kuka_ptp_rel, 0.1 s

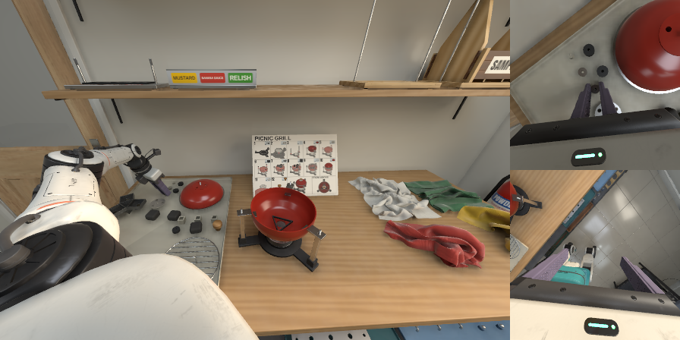R joints 153 35 -112 99 -38 101 -121, 336 -161 1258, 0 0 -100, 0 -100 0, 128. L joints 99 96 -128 35 128 -59 -46, 221 858 874, 31 15 -94, 42 -91 0, 20. Torso joints 387. Base. Head 50 30. Camera 128 69 1381, 56 66 -50, 77 -64 0

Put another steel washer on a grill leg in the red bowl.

L: PTP_REL {A1 -0.49, A2 0.96, A3 4.37, A4 1.04, A5 -4.16, A6 -1.41, A7 1.42}
L: GRIP(9.5)
